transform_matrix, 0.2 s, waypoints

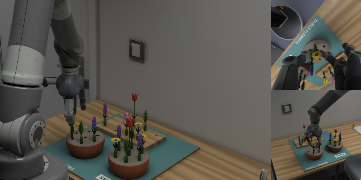R 425 277 1046, 4 5 -100, 70 71 6, 13, tips 0 -19 175, 30 95 176, 0 17 176, -30 95 176. Base. Camera -396 -878 1724, 65 66 -37, 72 -69 3
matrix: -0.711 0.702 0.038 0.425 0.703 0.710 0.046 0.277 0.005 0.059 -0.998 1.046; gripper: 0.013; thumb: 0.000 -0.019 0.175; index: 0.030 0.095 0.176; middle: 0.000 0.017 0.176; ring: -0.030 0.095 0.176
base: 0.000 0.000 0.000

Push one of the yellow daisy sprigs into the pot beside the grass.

matrix: -0.712 0.701 0.039 0.425 0.702 0.710 0.047 0.276 0.006 0.061 -0.998 1.037; gripper: 0.000; thumb: 0.000 0.003 0.165; middle: 0.000 -0.013 0.163
